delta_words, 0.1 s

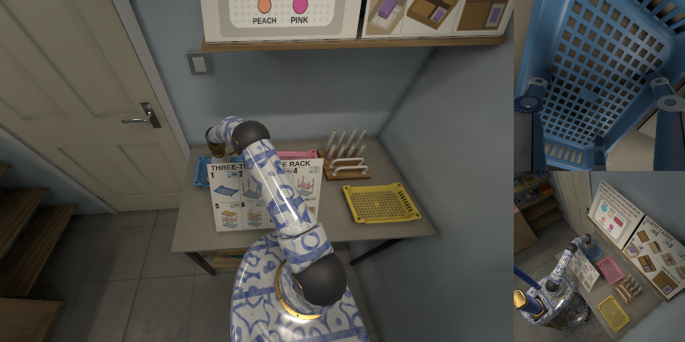R -165 770 563, 1 100 -1, 6 -1 -100, 142, tips 0 -83 146, 71 41 146, -71 41 147. Base. Camera 787, 0 80 60, 100 0 0

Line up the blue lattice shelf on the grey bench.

R left 1 up 12 near 1 tipaway 0t500503501i499500500m500500500 B500500500
